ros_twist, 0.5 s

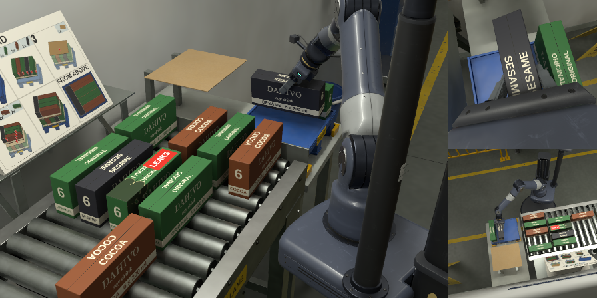R 600 -366 970, 59 7 -80, 33 -93 16, 58. Base. Camera -423 886 1699, 62 -59 -52, -69 -73 0

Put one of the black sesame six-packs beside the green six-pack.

twist: {linear: {x: 0.009, y: -0.038, z: -0.059}, angular: {x: -0.02, y: -0.02, z: 0.00}}
gripper: {position: 0.048}
cmd_vel: {linear: {x: 0.000, y: 0.000}, angular: {z: 0.000}}
